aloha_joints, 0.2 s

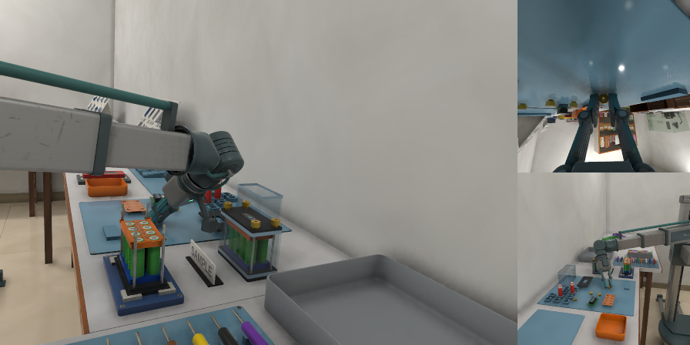R joints 69 82 125 124 45 -91 -102, 441 -577 822, 62 35 -71, -49 87 0, 15. Torso joints 586. Base. Camera -306 -379 1086, 84 -50 -19, -50 -86 9
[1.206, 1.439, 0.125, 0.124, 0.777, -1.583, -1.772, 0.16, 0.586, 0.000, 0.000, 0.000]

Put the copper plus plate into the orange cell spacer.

[1.205, 1.438, 0.125, 0.125, 0.777, -1.580, -1.773, 0.07, 0.586, 0.000, 0.000, 0.000]
